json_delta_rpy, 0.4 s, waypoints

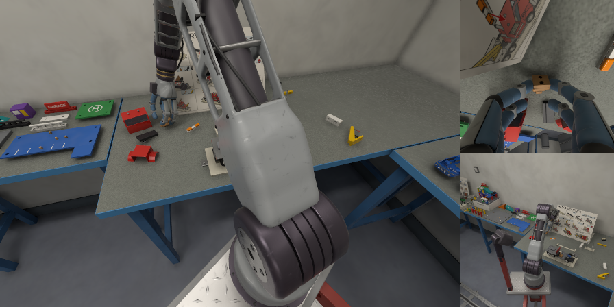R 904 -105 831, 0 34 -94, -100 0 0, 21, tips 18 -12 146, 18 25 149, -18 25 147, -18 -26 146. Base. Camera 299 134 1271, 48 -48 -73, -71 -70 0

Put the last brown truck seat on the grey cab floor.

{"arm": {"position": {"x": -9.7, "y": 3.6, "z": 34.8}, "rotation": {"roll": -2.3, "pitch": 0.0, "yaw": 11.4}, "grip": 0.05, "thumb": {"thumb_x": 0.0, "thumb_y": 8.2, "thumb_z": -3.5}, "index": {"index_x": 0.0, "index_y": -11.0, "index_z": -2.4}, "middle": {"middle_x": 0.0, "middle_y": 0.1, "middle_z": -0.7}, "ring": {"ring_x": 0.0, "ring_y": 0.5, "ring_z": -0.1}}, "base": {"forward": 0.1, "left": 0.2, "turn_left": 0.0}}
